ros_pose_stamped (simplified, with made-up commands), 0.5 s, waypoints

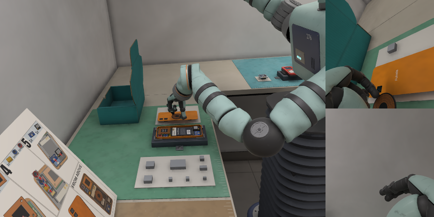R 466 -46 448, 40 75 -52, 91 -37 17, 81, tips 13 -10 103, 18 89 104, 3 90 105. L 532 -6 41, 1 0 -100, -63 78 -1, 22, tips 14 -15 91, 14 -61 92, 5 -38 54. Camera 514 847 480, 7 -90 -42, -100 -4 -8
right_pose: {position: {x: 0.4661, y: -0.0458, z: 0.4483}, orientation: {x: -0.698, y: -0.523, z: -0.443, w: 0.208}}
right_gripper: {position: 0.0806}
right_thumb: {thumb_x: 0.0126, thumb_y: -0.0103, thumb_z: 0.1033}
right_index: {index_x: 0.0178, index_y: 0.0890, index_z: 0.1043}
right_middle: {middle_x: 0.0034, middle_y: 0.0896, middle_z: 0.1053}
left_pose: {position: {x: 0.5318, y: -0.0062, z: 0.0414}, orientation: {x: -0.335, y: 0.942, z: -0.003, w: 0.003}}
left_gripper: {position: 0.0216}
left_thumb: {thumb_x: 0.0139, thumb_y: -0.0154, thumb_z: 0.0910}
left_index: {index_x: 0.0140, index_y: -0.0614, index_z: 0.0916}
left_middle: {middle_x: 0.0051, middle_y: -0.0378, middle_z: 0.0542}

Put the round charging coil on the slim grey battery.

right_pose: {position: {x: 0.4661, y: -0.0457, z: 0.4484}, orientation: {x: -0.698, y: -0.523, z: -0.444, w: 0.207}}
left_pose: {position: {x: 0.5182, y: 0.0658, z: 0.0365}, orientation: {x: -0.334, y: 0.942, z: 0.001, w: 0.000}}
left_gripper: {position: 0.0062}
left_thumb: {thumb_x: 0.0139, thumb_y: -0.0189, thumb_z: 0.0898}
left_index: {index_x: 0.0147, index_y: -0.0569, index_z: 0.0902}
left_middle: {middle_x: 0.0051, middle_y: -0.0373, middle_z: 0.0547}
